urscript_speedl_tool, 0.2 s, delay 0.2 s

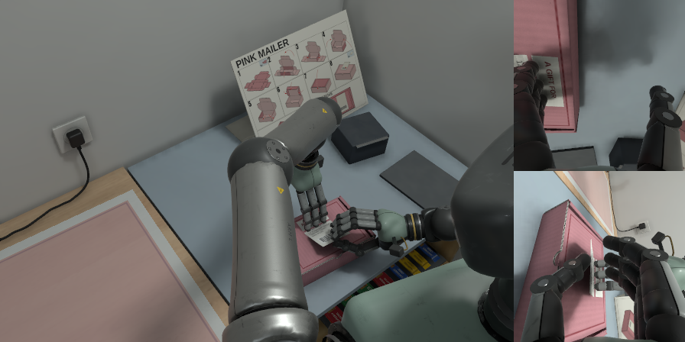R 188 945 662, -97 24 2, -22 -92 33, 16, tips 0 -20 146, 23 13 146, 0 14 146, -23 14 146. L 104 974 792, -3 100 6, -51 -7 86, 126, tips 0 76 145, 23 -78 145, 0 -78 145, -23 -77 145. Base. Camera 1059, 0 74 67, 100 0 0

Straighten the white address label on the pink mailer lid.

speedl(in_tool([0.005, -0.002, -0.004, 0.00, 0.00, 0.00]), a=5) # right
rq_move(238) # right
set_thumb([0.000, 0.006, -0.006]) # right
set_index([0.000, 0.000, 0.000]) # right
set_middle([0.000, 0.000, 0.000]) # right
set_ring([0.000, 0.000, 0.000]) # right
speedl(in_tool([0.000, 0.000, 0.000, 0.00, 0.00, 0.00]), a=5) # left
rq_move(9) # left
set_thumb([0.000, 0.000, 0.000]) # left
set_index([0.000, 0.009, 0.004]) # left
set_middle([0.000, 0.006, 0.005]) # left
set_ring([0.000, 0.007, 0.003]) # left
set_base([0.000, 0.000, 0.00])
